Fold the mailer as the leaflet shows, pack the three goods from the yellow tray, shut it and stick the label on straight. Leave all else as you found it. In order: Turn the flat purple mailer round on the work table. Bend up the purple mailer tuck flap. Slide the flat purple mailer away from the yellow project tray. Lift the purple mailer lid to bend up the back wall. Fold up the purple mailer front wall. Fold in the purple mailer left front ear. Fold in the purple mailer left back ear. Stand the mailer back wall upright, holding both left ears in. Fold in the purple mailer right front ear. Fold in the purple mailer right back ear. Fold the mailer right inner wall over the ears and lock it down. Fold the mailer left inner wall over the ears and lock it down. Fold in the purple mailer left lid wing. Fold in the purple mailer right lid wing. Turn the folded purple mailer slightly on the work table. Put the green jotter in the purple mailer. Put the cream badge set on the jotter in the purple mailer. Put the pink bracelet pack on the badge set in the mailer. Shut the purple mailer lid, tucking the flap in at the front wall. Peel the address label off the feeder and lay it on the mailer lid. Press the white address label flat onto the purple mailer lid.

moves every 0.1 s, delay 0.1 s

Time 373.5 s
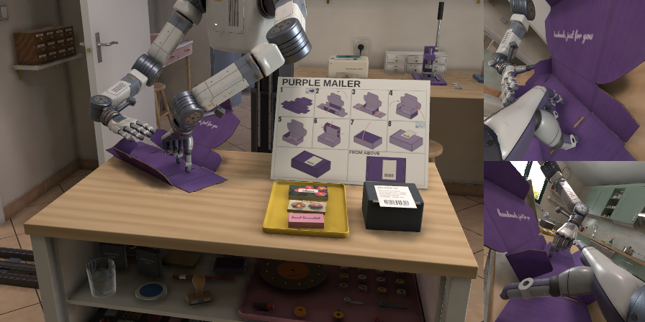C520 R420630633551582474547448428096t592485593i527643597m504653602r482645597l460623585e408585734 L453632606500600499544500410044t515492624i516410625m506457573r490459564l479461559e528542594

R502510501
R505507504
R508507506501500499500e500503510
R509508507
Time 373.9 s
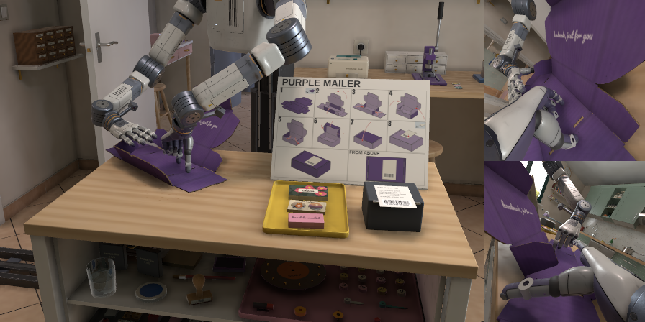C520 R421632634551582474547448429096t592485593i527643597m504653602r482645597l460623585e409586735 L453632606500600499544500410044t515492624i516410625m506457573r490459564l479461559e528542594

R509509508
R509510507
R508510506
R506508505
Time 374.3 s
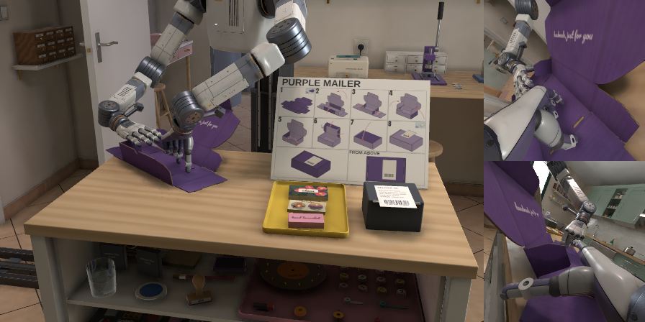C520 R426635638550582474547448429096t592485593i527643597m504653602r482645597l460623585e409588740 L453632606500600499544500410044t515492624i515410625m506457573r490459564l479461559e528542594

R504506503
hold
R499504499
hold
hold
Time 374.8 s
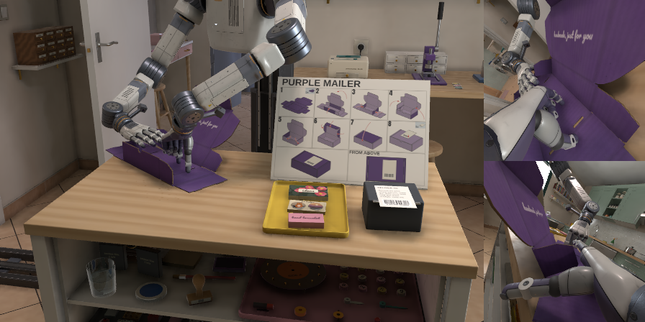C520 R427635640551582474547448429096t592485593i527643597m504653602r482645597l460623585e410588742 L453632606500600499544500410044t515492624i515410625m506457573r490459564l479461559e528542594

Rt499508504i499498503m500494506r502494506
Rt498513507i498498503m499494506r503494506
Rt497517509i497495506m499494506r502494506
Rt497518508i498494506m499494506r501494506
Rt496518507i499494506m499493506r500494505
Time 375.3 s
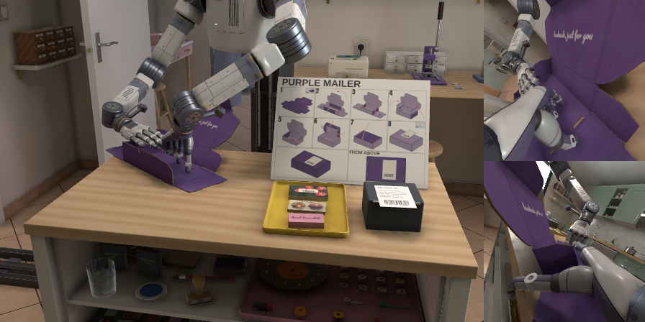C520 R427635640551582474547448429096t589499600i524640601m504647609r485638604l460623585e410588742 L453632606500600499544500410044t515492624i515410625m506457573r490459564l479461559e528542594

Rt496518505i500494505m500493506r500494505
Rt496519504i500494505m500493505r500493505
Rt496519502i500494505m500493505r500493505
Ri499494505m500493505r501493505
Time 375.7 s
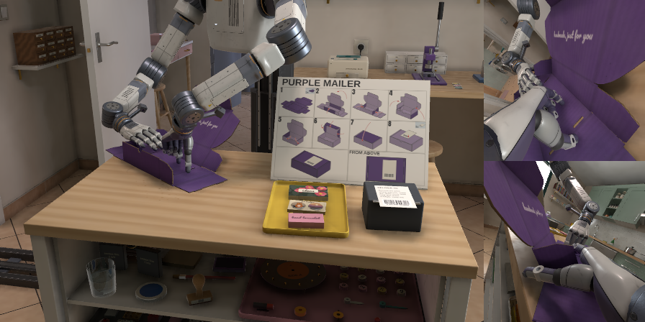C520 R427636640551582474547448429093t584525607i524631609m503637617r485629612l461623585e410588742 L453632606500600499544500410044t515492624i515410625m506457573r490459564l479461559e528542594

Rt497509500i499493504m500493505r501493504
Rt498506500i499493504m500492504r501493504
Ri500493504m500492504r500493504
Ri500493504m500492504r500493504
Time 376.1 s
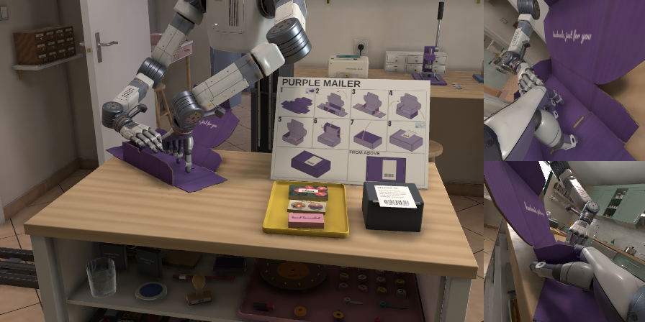C520 R427636640551582474547448429078t582533607i523623614m503628622r486621616l460623585e410588742 L453632606500600499544500410044t515492624i515410625m506457573r490459564l479461559e528542594

Rt502511495i500493504m500492503r500493503
Rt501521492i499493503m500492503r501492503
Rt501520492i499493503m500492503r501492503
Rt501514494i499493503m500492503r501492503l499499501
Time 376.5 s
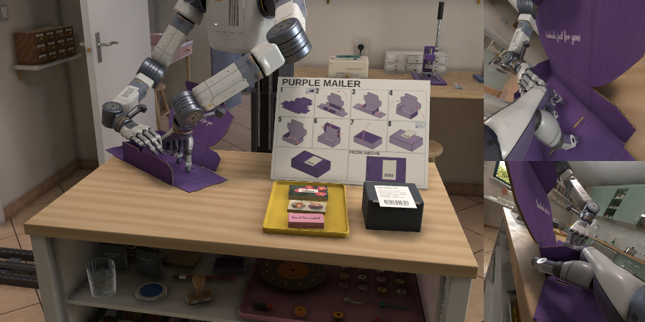C520 R427636640551582474548448429058t585543602i522614619m503618627r486611621l460623585e410588742 L453632606500600499544500410044t515492624i515410625m506457573r490459564l479461559e528542594

Rt503506495i500493503m500493502r500494502l500499501
Rt504502495i500493502l500500499
Ri500492502m500497500r500498500l501501498
Rt500503498i500492502m500497500l501503497
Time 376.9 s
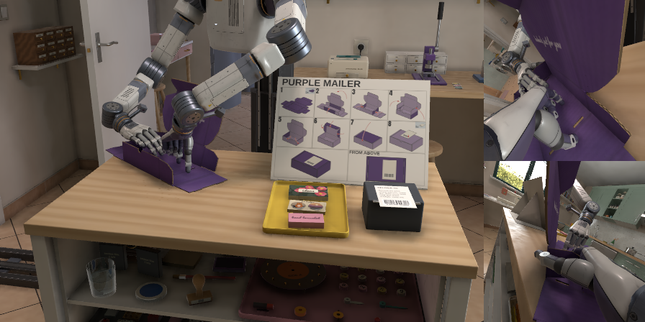C520 R427636640551582474547448429041t590551595i522604622m504610629r487604623l461623584e410588742 L453632606500600499544500410044t515492624i515410625m506457573r490459564l479461559e528542594

R499503499t499513493i500493502r500498500l500500501
Rt499514492i499493501m500497500r500498500
Ri499493501m500497500r500498500l499497503
Rt499505497i500494501r500498500
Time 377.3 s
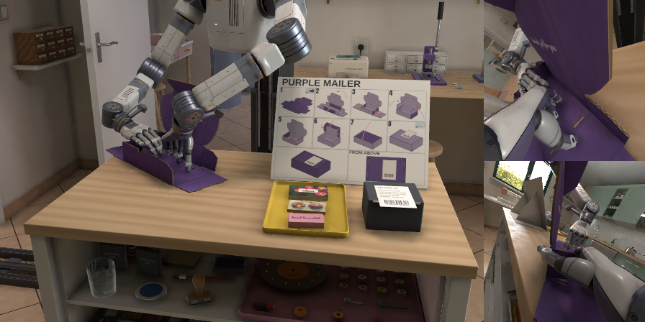C520 R427636640551582474547448429025t590561588i521596624m504606629r487602623l461624584e410588742 L453632606500600499544500410044t515492624i515410625m506457573r490459564l479461559e528542594

Ri500496501m500497500r500498500
Rt498501500l500501499
R498504496500502501500t498501501r500498500
R496505494498504504500m500498500l500501498
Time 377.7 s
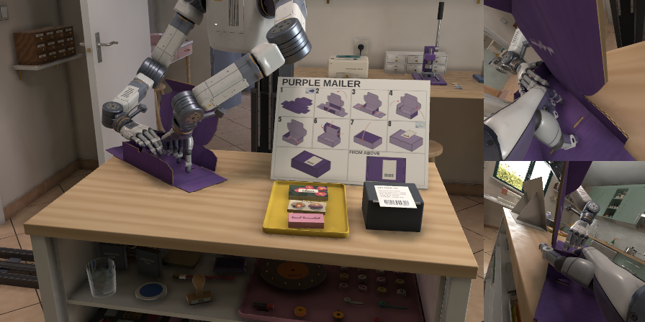C520 R427636640550582474547448429020t590562587i521591625m504603629r487600623l460624584e410588742 L453632606500600499544500410044t515492624i515410625m506457573r490459564l479461559e528542594

R495506493497505505500
R496506493498505505500r500499500l501501499
R495507491497505506500m500499500l501502499
R494509490496506507500
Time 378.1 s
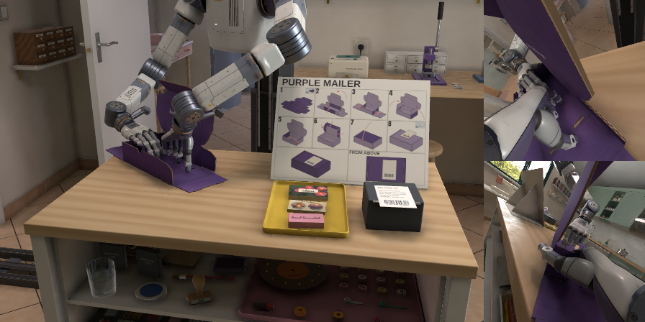C520 R425637637540585465548448429020t591561587i521591625m504601629r487598623l461625582e411590744 L453632606500600499544500410044t515492624i515410625m506457573r490459564l479461559e528542594

R495512491497506506500
R497513494499504504500t500504497m500499499r500499500
R497512495
R498511495
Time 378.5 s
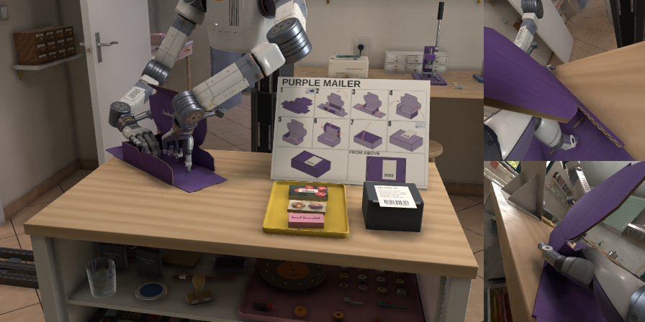C520 R424639636532585458548447430020t593562583i522592625m504601628r487597623l461626582e413591746 L453632606499600499544500410044t515492624i515411625m506457573r490459564l479461559e528542594

Rt498504499i499499500m500497500r500499500
Rm500496500
L502511496
L501492495500499499500t500506500i500497500m500500501r500500501
L500469492501497500500t500509500i500494500e512481494
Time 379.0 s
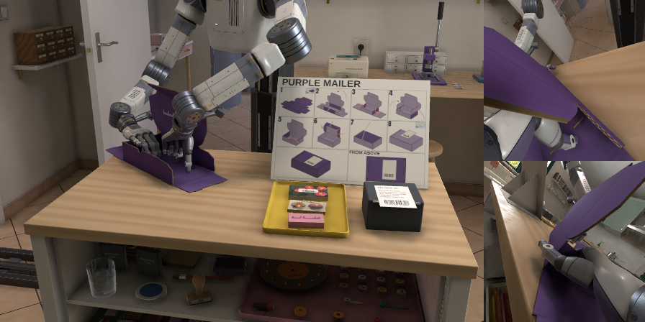C520 R424639636532585458548447430018t594563581i522593625m504600628r487597623l462626582e413591746 L453632606499600499544500410045t515493624i515411625m506457573r490459564l479461559e528542594

L492459483504492503500t500509500i500493500m500500501r500500501l500500501e513480494
R500510500503501499500 L487467475509486506500i500494500m500500501e513493498
L483479467513481508500e509506501
Rt500504497r500499500 L481485461515478510500
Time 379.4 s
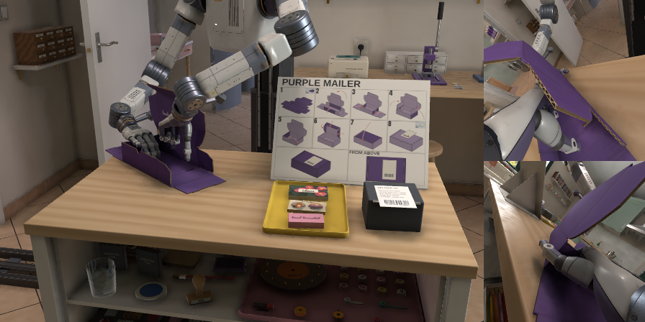C520 R424639635532585458548447430018t593564582i521594625m504600627r487597623l461626582e414591746 L450617599493599508556510418060t515504624i515402625m506457574r490459565l478461560e534538593

L480487460515477510500e505520505
L481488460515477510500e504527508
L481488462515478510500e500530510
Rt499502500 L482489464514479510500e497528511
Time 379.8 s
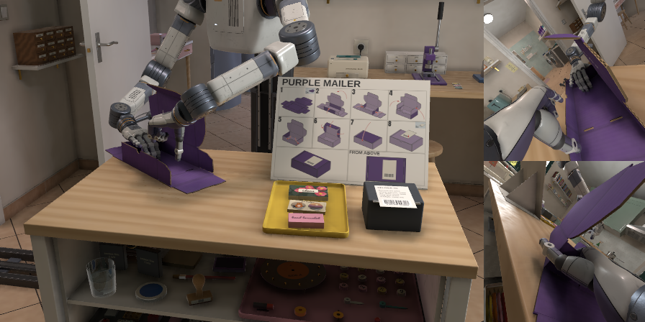C520 R424639635532585457548447430016t595566579i521594625m504600627r487596623l461626582e413592746 L443611585476595522574533441061t515505624i515402625m506457574r490459566l478461560e535545594

Rt499501500 L488494476509486507500e498518508
L495500490503494503500
L498501497
hold
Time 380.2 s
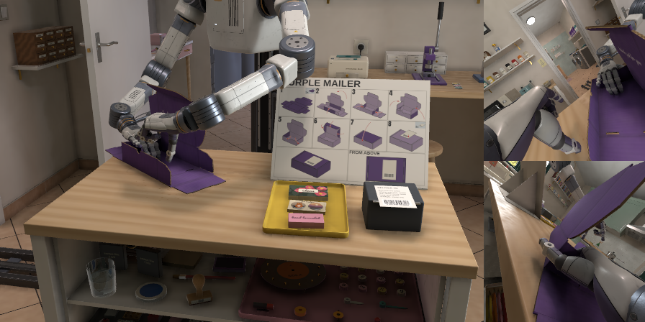C520 R424639635532585457548447430017t595565579i521594625m504600627r487596623l461626582e414591746 L438608575461588527580547463061t515505624i515402625m506457574r490459566l478461560e534553597

Rt500503496 L499502499
L499503499
R500511500e502493494 Le497496502
Rt498505498i500498500e504488492 Le494493503
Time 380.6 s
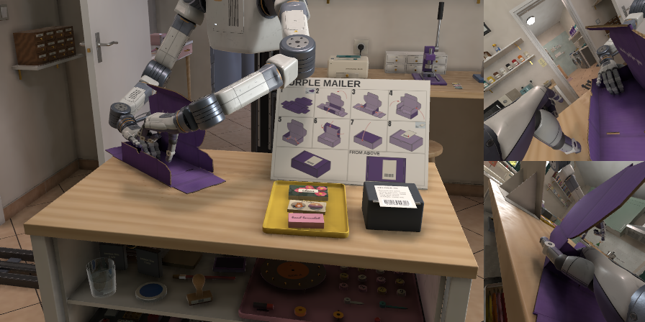C520 R424639635532585458548447430015t595567576i521594625m504600627r487596623l461626582e414591746 L438608575461588527580547463061t515505624i515402625m506457574r490459566l478461560e535553597

R499510500t495508497r500499499e506486491 Le493491504
Rt494508498e507489491 Le493493504
R500509500e505491492 L499501498e495494503
Re503494494 Le497497502
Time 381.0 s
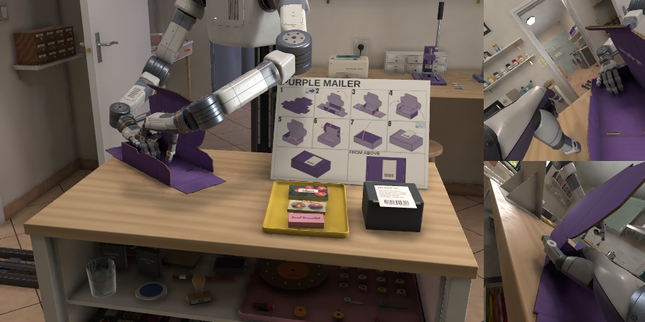C520 R424639635531585457548447430012t595570572i521594624m503601627r487595622l461626582e416585743 L438608575461588527580547463061t515505624i515402625m506457574r490459566l478461560e531549599

Rt496508495r500497500 L498502499
Rt496507497
Rt497507497
Rt498505498r501497500
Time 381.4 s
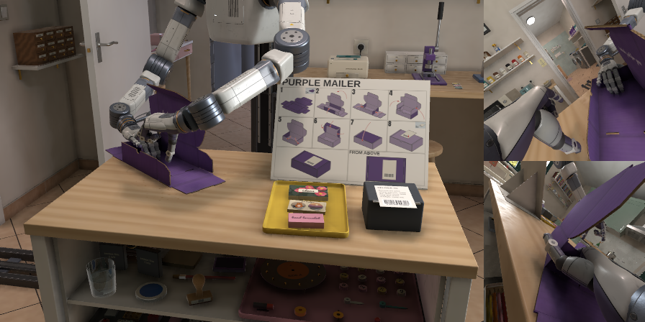C520 R424639635531585457548447430010t594573569i521594624m503601627r487593622l461626582e416585743 L438608575461588527580547463061t515505624i515402625m506457574r490459566l478461560e531549599

hold
Rr501497500 Le501496498
Le500492496
Le499489495
Le498489496
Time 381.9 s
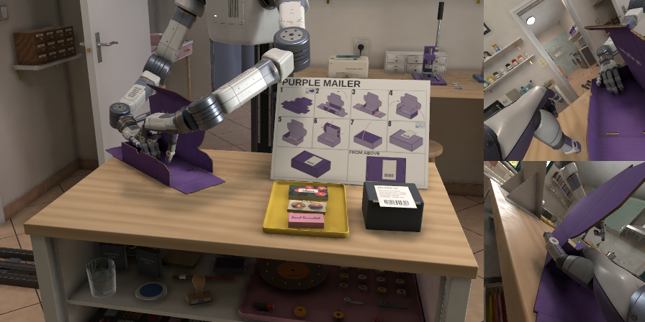C520 R424639635531585457548447430009t596573567i521594624m503601627r488592622l461626582e416585743 L438608575461588527580547463061t515505624i515402625m506457574r490459566l478461560e531546598

hold
Le499494498
hold
hold
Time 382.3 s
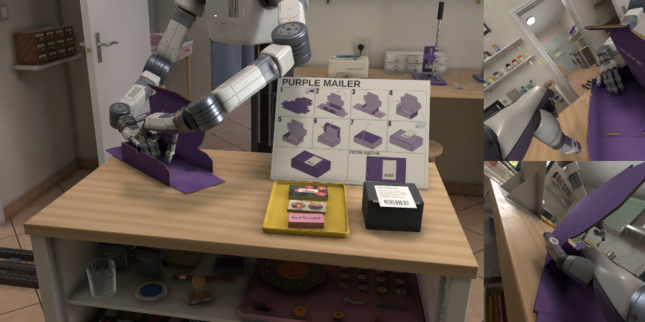C520 R424639635531585457548447430009t596573567i521594624m503601627r488592622l461626582e416585743 L438608575461588527580547463061t515505624i515402625m506457574r490459566l478461560e530544597

hold
L489511496
L480522495500501500500e460520515
L479530500e455526521
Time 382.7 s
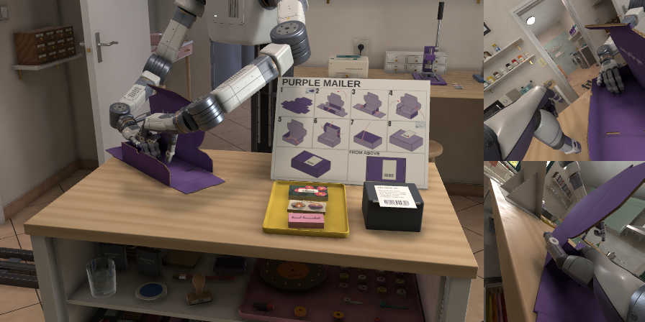C520 R424639635531585457548447430009t596573567i521594624m503601627r488592622l461626582e416585743 L435610574461588527580547462061t515505624i515402625m506457574r490459566l478461560e522547599

L486531504501501499500e461522522
L493520503e476511515
Le492503505
hold
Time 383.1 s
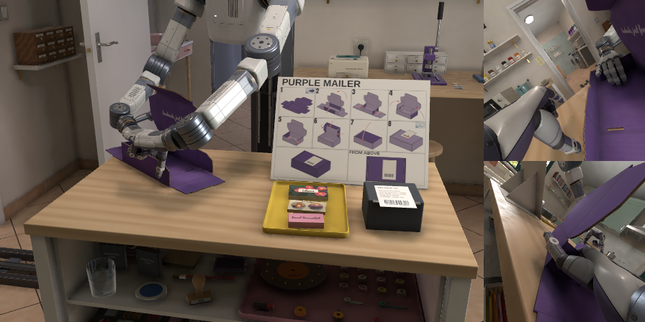C520 R424639635531585457548447430009t596573566i521594624m503601627r488592622l461626582e416585743 L430619576461588528580547462061t515505624i515402625m506457574r490459566l478461560e511553605

hold
hold
L499502499
L502502500
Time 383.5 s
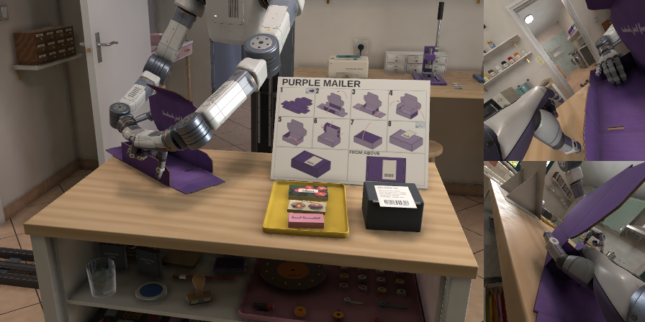C520 R424639635531585457548447430009t596573567i521594624m503601627r488592622l461626582e416585743 L430619575461588528580547462061t515505624i515402625m506457574r490459566l478461560e511553605

L506502502
L512502505500501500500
L517502510500502500500e534507496
L518501513500505500500e529509499
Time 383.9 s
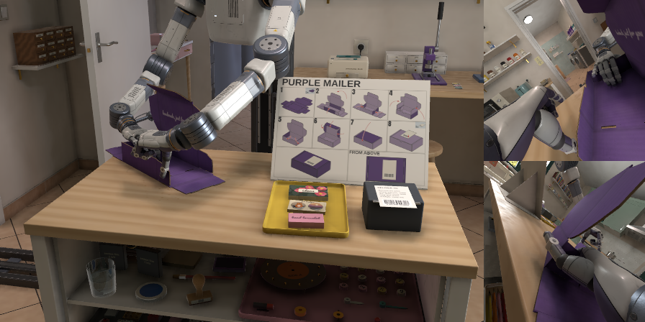C520 R424639635531585457548447430009t596573566i521594624m503601627r488592622l461626582e416585743 L435620579462588528579547460061t515505624i515402625m506457574r490459566l478461560e522555603

L514501515501508500500e516506501
L510501516501510499500t501501500
L508502516501511499500
L507502516501511500500
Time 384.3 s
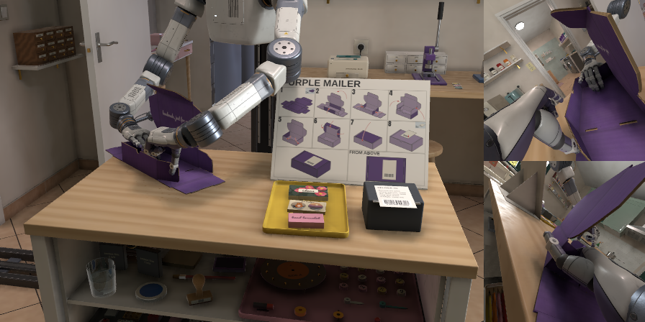C520 R424639635532585457548447430009t596573566i521594624m503601627r488592622l461626582e416585743 L440620586467588533573547450061t514505624i515402625m506457574r490459566l478461560e526556603

L503501518501511500500t502500500
L501501520501512499500t503500500
L500501521500512499500
L494501522501511499500
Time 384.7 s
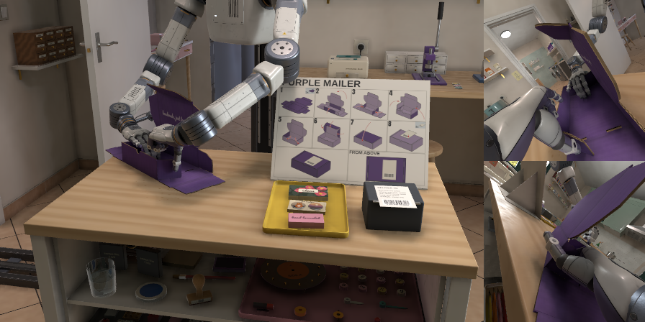C520 R424639635531585457548447430009t596573566i521594624m503601627r488592622l461626582e416585743 L442620595473588539564547439062t515506624i515402625m506457574r490459566l478461560e524556604

L485502525501508499500
L475502523501504500500t502498500
L470501516
L471500506
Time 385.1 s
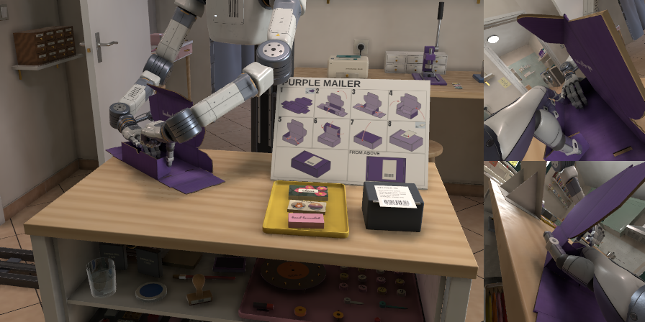C520 R424639635531585457548447430009t596573566i521594624m503601627r488592622l461626582e416585743 L433620604476588542559547434062t517506624i515402625m506457574r490459566l478461560e517558606

L475500500t500497501
L482501497t499497501
L490502497t498498501
hold
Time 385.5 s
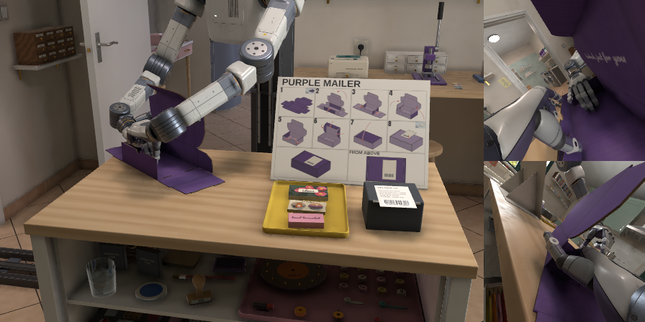C520 R424639634531585457548447430009t596574566i521594624m503601627r488592622l461626582e416585743 L426619604476588542559547435060t517504625i515402625m506457574r490459566l478461560e508557609

hold
Lt497499500
L501501499
L510501499
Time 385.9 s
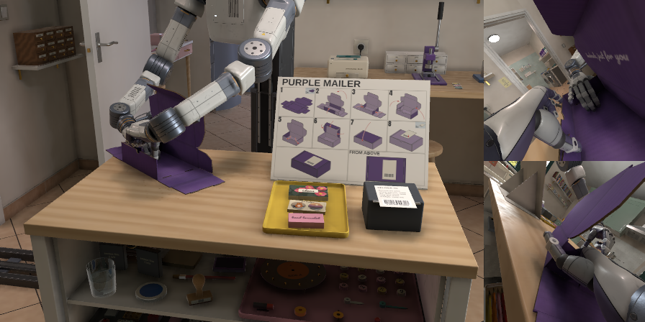C520 R424639634531585457548447430009t596574567i521594624m503601627r488592622l461626582e416585743 L426620604476588542559547435060t515504625i515402625m506457574r490459566l478461560e507557609

L526502498e534500487
L535501491e539498485
L534499483t500501499
L527495476500496500500
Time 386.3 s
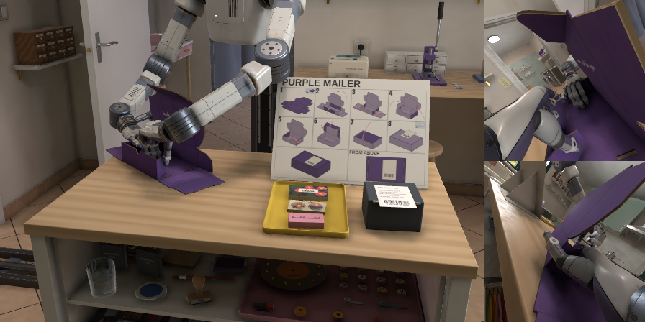C520 R424639634531585457548447430009t596574566i521594624m503601627r488592622l461626582e416585743 L437620602476588541559547434060t514503625i515402625m506457574r490459566l478461560e518557605

L519489470500489500500t501501500
L512489474500487500500t501501500
L506495486
hold
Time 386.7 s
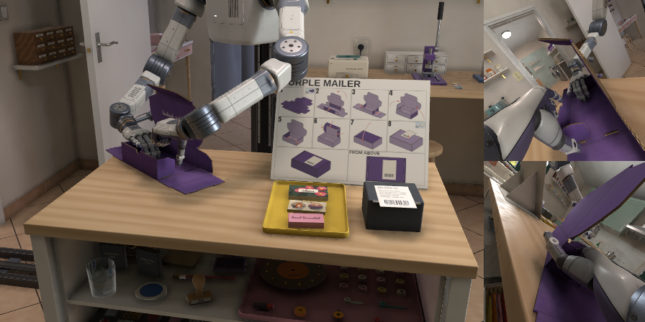C520 R424639634531585457548447430009t596574567i521594624m503601627r488592622l461626582e416585743 L445615592470588537568547443061t515505624i515402625m506457574r490459566l478461560e532555602

L498502499500500500500
hold
hold
hold
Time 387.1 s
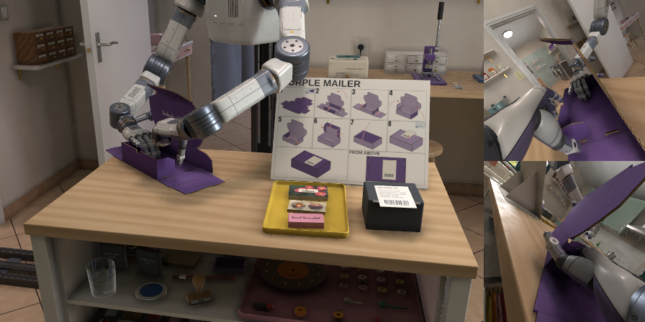C520 R424639634531585457548447430009t596574566i521594624m503601627r488592622l461626582e416585743 L445615592470588537568547443061t515505624i515402625m506457574r490459566l478461560e532555602

hold
L499502499
hold
L499502498
L499502498
hold
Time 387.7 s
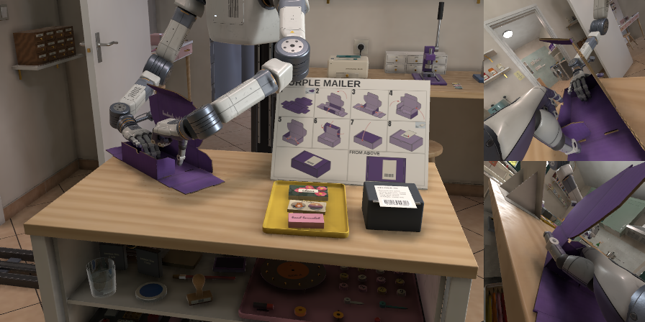C520 R424639634531585457548447430009t596574566i521594624m503601627r488592622l461626582e416585743 L445616592470588537567547443061t515505624i515402625m506457574r490459566l478461560e531555602

L503501498499500499500
L519502494495501495500
L536502490490502492500e533483490
L544502487488502490500e539478490
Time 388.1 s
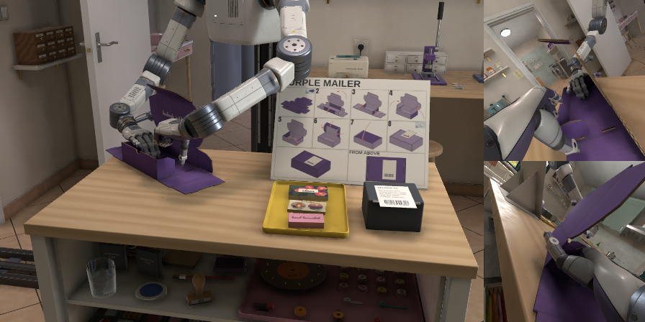C520 R424639634531585457548447430009t596574566i521594624m503601627r488592622l461626582e416585743 L450616590475591533569540440061t515505624i515402625m506457574r490459566l478461560e539552600

L546502487488502489500e537478492
L546502487488502489500e536478495
L545502487487502489500
L545502488487502489500
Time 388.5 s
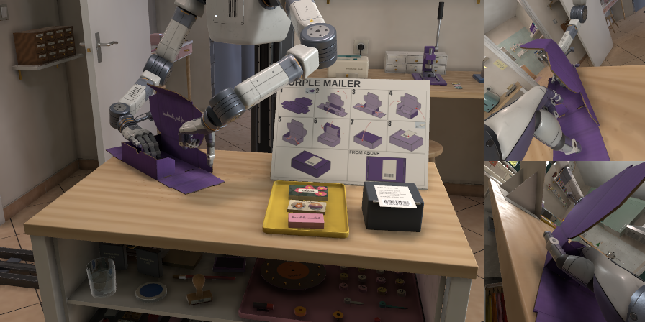C520 R424639634531585457548447430009t596574566i521594624m503601627r488592622l461626582e416585743 L468617586489598518572521433061t515505624i515402625m506457574r490459566l478461560e551544599

L543504491489503490500
L535508500491502492500
L524514513494501494500
L504517523497501497500
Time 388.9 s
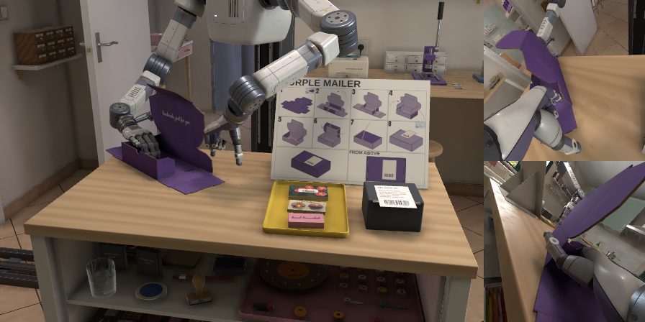C520 R424639634531585457548447430009t596574566i521594624m503601627r488592622l461626582e416585743 L487618583503600502571499430061t515505624i515402625m506457574r490459566l478461560e563537599

L487517525
L482512513
L485506498
L486503486e483504496
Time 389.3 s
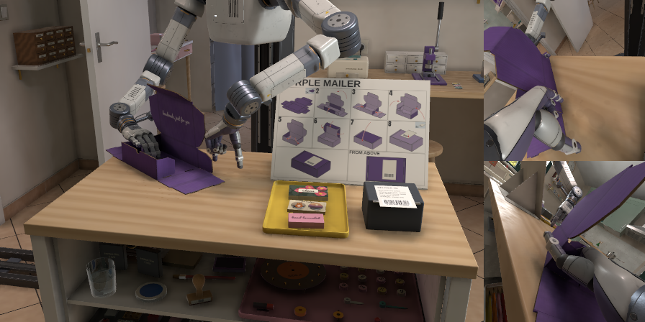C520 R424639634531585457548447430009t596574567i521594624m503601627r488592622l461626582e416585743 L485625592506600499570495429061t515505624i515402625m506457574r490459566l478461560e562540600

L482503483502500501500e479506496
L475504484504500501500e472510497
L470505488506500500500
L466505496508500499500
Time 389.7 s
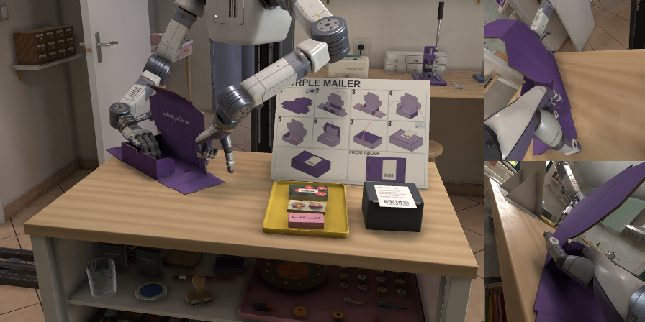C520 R424639634531585457548447430009t596574567i521594624m503601627r488592622l461626582e416585743 L477626586505600503570498429061t515505624i515402625m506457574r490459566l478461560e551544598

L464505505510499498500
L468504516509500496500
L474502524508500494500
L484501529506500494500i499497499
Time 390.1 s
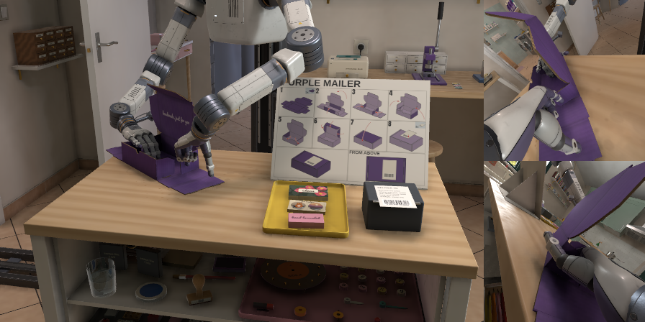C520 R424639634531585457548447430009t596574566i521594624m503601627r488592622l461626582e416585743 L463627590509598516570505429060t515505624i515404626m506457574r490459566l478461560e536549599

L493500530505500494500i500496499e496500500
L502500525i500497500
L505500518
L505501510501500500500i501499500
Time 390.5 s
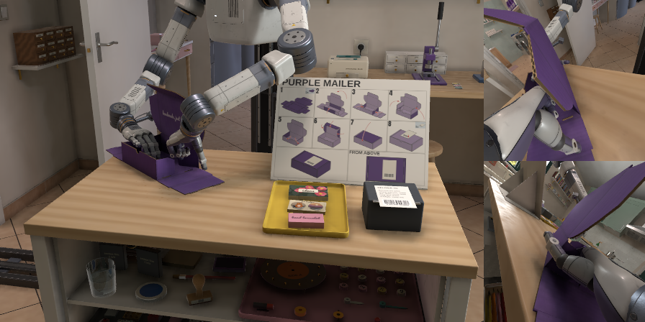C520 R424639634531585457548447430009t596574566i521595624m503601627r488592622l461626582e416585743 L461627602515596522571505429061t515505624i514400625m506457574r490459566l478461560e537549599

L502501504
hold
hold
L499501497
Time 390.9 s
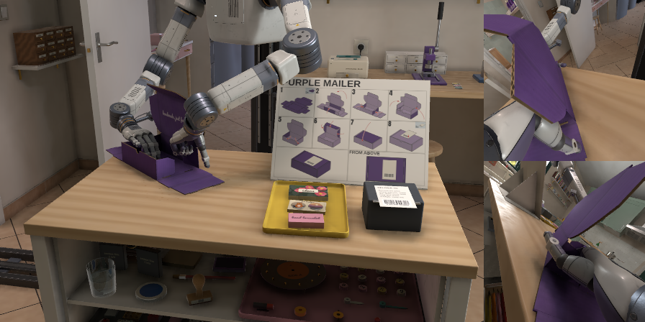C520 R424639634531585457548447430009t596574567i521595624m503601627r488592622l461626582e416585743 L462627604515596522571505429061t515505624i515401625m506457574r490459566l478461560e538549599

L498501494i501500500
L495502481499500501500
L494502467497500503500i500501500
L502500462495500505500i500501500
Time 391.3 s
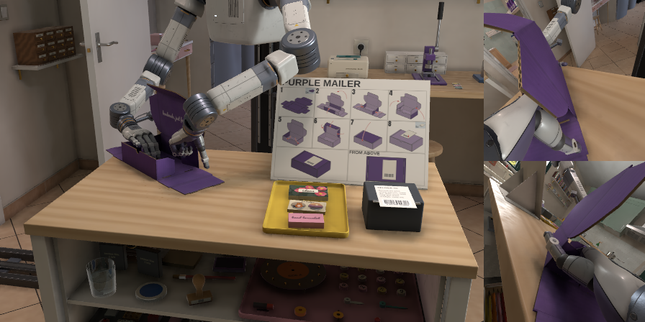C520 R424639634531585457548447430009t596574567i521595624m503601627r488592622l461626582e416585743 L462627601514597522571505429061t515505624i516400625m506457574r490459566l478461560e536549599

L512498465494500506500
L519497470492500505500e520490495
L521496474492499504500e522488495
L513497485495500502500
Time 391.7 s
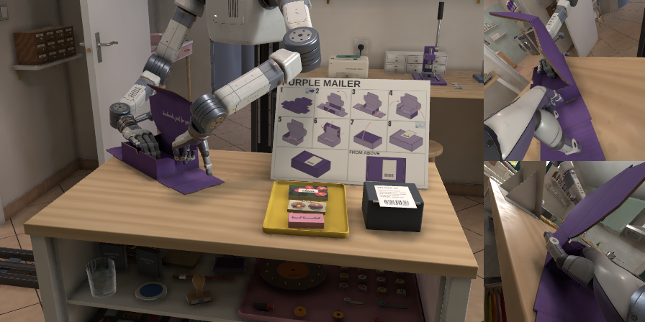C520 R424639634531585457548447430009t596574566i521595624m503601627r488592622l461626582e416585743 L466626586507599513570504429061t515505624i515401625m506457574r490459566l478461560e539547598

hold
L499501499
hold
hold
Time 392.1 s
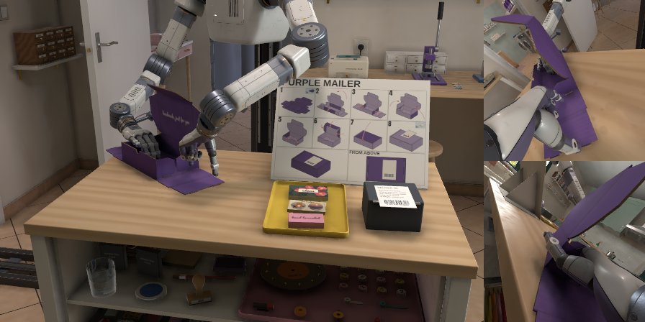C520 R424639634531585457548447430009t596574567i521595624m503601627r488592622l461626582e416585743 L469625582505600508570502429061t515505624i515401625m506457574r490459566l478461560e543545598

hold
hold
Le498491496
Le496485493
Le495484493
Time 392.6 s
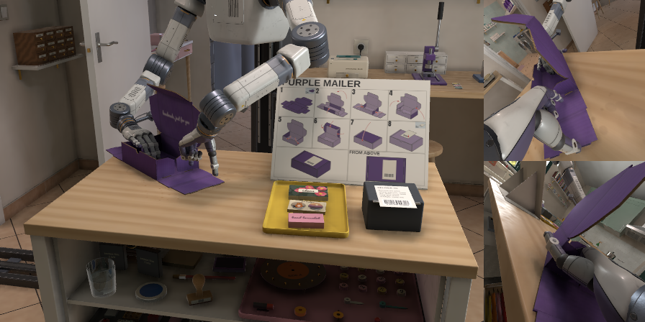C520 R424639634531585457548447430009t596574567i521595624m503601627r488592622l461626582e416585743 L469625583506600508570502429061t515505624i515401625m506457574r490459566l478461560e543544597

L499501499e495486495
Le493486495
Le492486495
Le491486495
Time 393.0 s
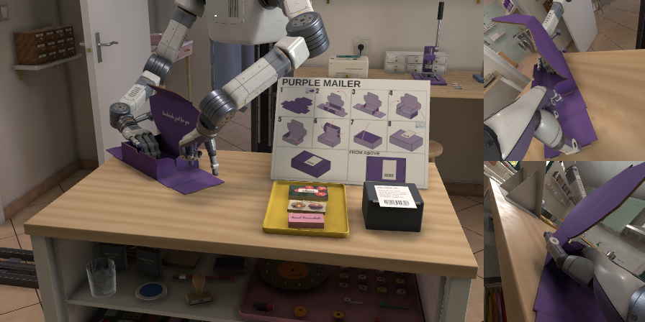C520 R424639634531585457548447430009t596574567i521595624m503601627r488592622l461626582e416585743 L469625582506600508570502429061t515505624i515401625m506457574r490459566l478461560e540536594

hold
hold
hold
hold
